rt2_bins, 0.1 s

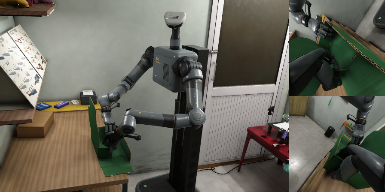R 477 18 26, 2 9 -100, 15 98 9, 36, tips 17 23 123, 26 74 125, 6 78 124, -15 74 121. L 573 228 42, 50 5 -86, 6 99 9, 0, tips 18 -29 109, 24 -44 105, 6 -45 63, -14 -43 56. Base. Camera 974 1405 807, -43 -84 -34, -89 45 4

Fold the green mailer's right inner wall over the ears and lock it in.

0 128 127 128 135 128 127 190 128 129 128 128 127 128 128 128 128 128 128 128 128 128 128 128 128 128 255 128 128 128 128 128 128 128 128 128 128 128 128 128 128 128
